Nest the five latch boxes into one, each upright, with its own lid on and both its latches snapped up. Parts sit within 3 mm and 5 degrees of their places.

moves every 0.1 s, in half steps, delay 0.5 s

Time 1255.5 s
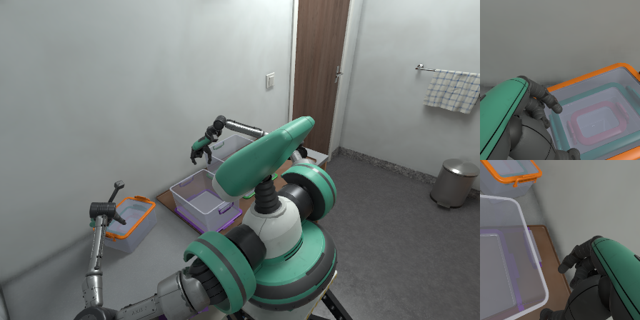C533 R444669508499600500400499500034t515513624i515580625m506544574r490540566l479539559e548644493 L370678427514591540594500466033t515487625i515420625m506456574r490460566l479461560e407663320

R503504500 L582478510487492501500
R503504500 L595476512486490503500
R500504500 L602478513486488503500
R500504500 L603482515484488501500
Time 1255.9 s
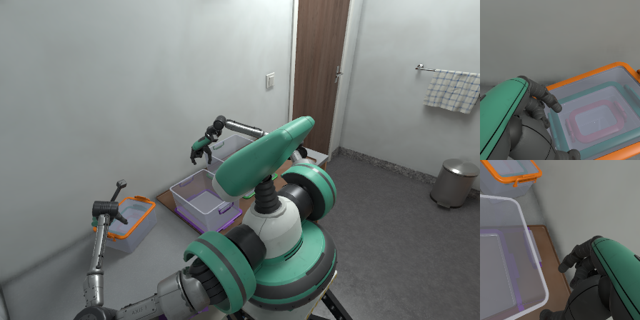C533 R444669508499600500400499500037t515511624i515583625m506544574r490540566l479539559e548644493 L373677427513592538595500467037t515489625i515417625m506456574r490460566l479461560e407662321

R500504500 L604490513483488502500e491490580
R500504500 L606494515483488502500e491470580
R501504499 L607496513482490501500e493446579
R501504499 L607496513483490500500e496408573
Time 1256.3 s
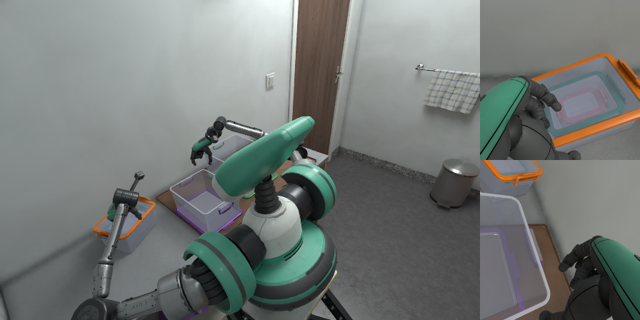C533 R445670508499600500400499500038t515511624i515583625m506544574r490540566l479539559e548645493 L391673429509594531597499474038t515489624i515416625m506456574r490460566l479461560e405662330

R500504500 L607498513484488501500e504380574
R500504500 L604500511483488502500e520374578
R503506500 L602502511482488501500e534386581
R503504500 L600504512483488500500e548402584
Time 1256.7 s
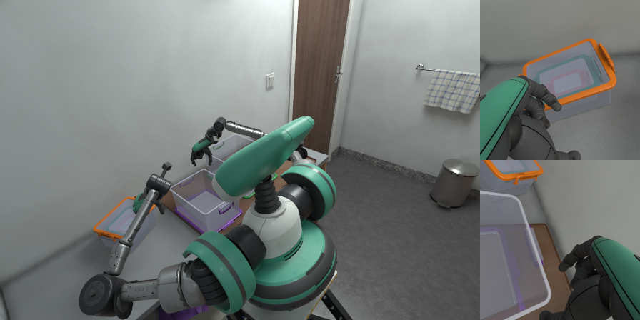C533 R444671508499600500400499500038t515511624i515583625m506544574r490540566l479539559e548645493 L412671431505597522599499483038t515489624i515416625m506456574r490460566l479461560e403657347

R500506500499500499500 L590508510486488500500e551426576
R500502500e499496499 L572506509490492501500e550442560
R499502499e499504501 L551506504492494500500e539460540
R499504499 L532508502e525480526
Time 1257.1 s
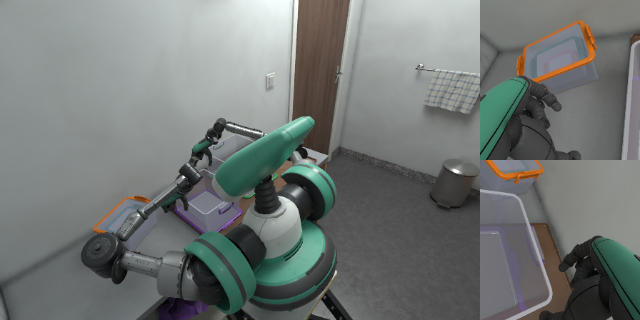C533 R444672508499600500400499500038t515511624i515583625m506544574r490540566l479539559e549646493 L434671433501599511600500492038t515489624i515416625m506456574r490460566l479461560e407632363

L516504502497498500500e511490512
R500496500
hold
hold
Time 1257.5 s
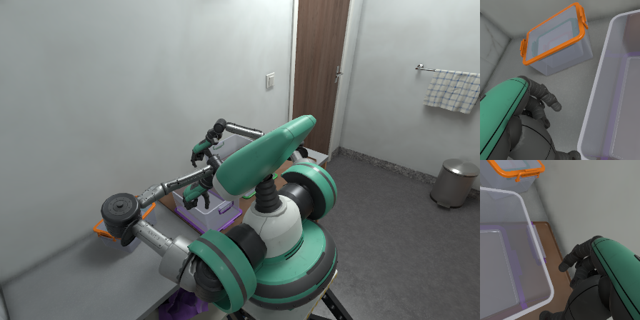C533 R445673508500600500400500500038t515511624i515583625m506544574r490540566l479539559e548646493 L452672435499600502600501499038t515489624i515416625m506456574r490460566l479461560e417619377

hold
hold
hold
R500504500 L503502503
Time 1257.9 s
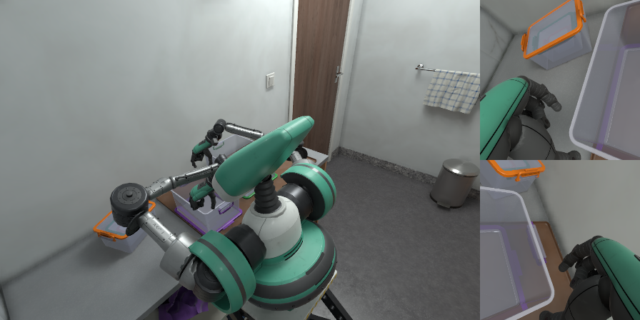C533 R444673508500600500400500500038t515511624i515583625m506544574r490540566l479539559e549646493 L455673435499600500600501501038t515489624i515416625m506456574r490460566l479461560e419618379

R499510501500498500500 L503508506501500499500e506488500
R497520503 L503518506e511478500
R499528501501498501500 L503526506e514478503
R500534500 L504530504e514478503
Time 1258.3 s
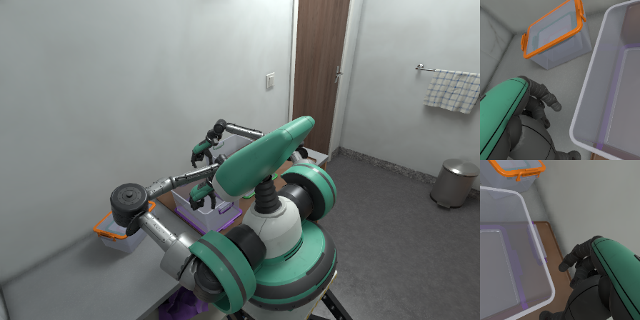C533 R445674508500600500400500500038t515511624i515583625m506544574r490540566l479539559e549646493 L455673435500600500600500501038t515489624i515416625m506456574r490460566l479461560e419618378

R500532500 L503528503500498500500e515480505
R499522501 L501522501e511484503
R500516500 L500514500e508486500
L499506499e503490497
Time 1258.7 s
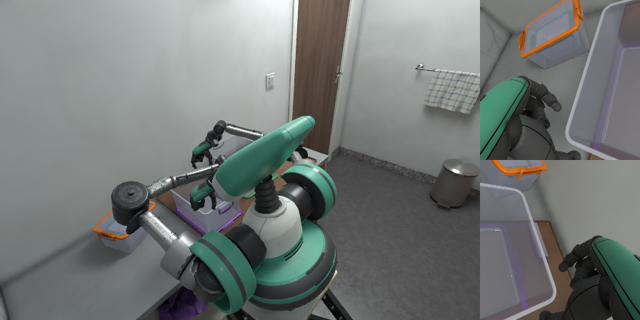C533 R444676509500600500400500499038t515511624i515583625m506544574r490540566l479539559e549647493 L455676436500600500600500501038t515489624i515416625m506456574r490460566l479461560e421615379

L500502497e500500500
R500498500
hold
Rt500503500i500497500 Lt500497500i500503500
